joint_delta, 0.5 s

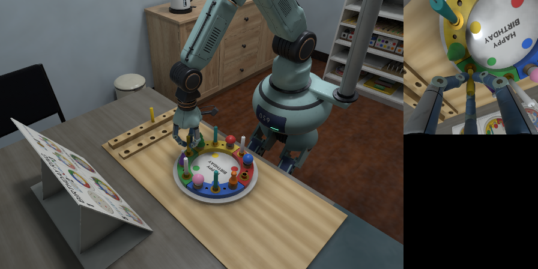R joints 8 27 109 2 35 -39, 442 -61 94, 0 0 -100, 87 49 0, 8, tips 0 -12 146, 10 6 146, -11 6 146. Torso joints 236. Base. Camera 934 518 744, -54 -56 -63, -72 69 0

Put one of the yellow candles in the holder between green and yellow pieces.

R500500500500500500510t500494501i504502500m495503501
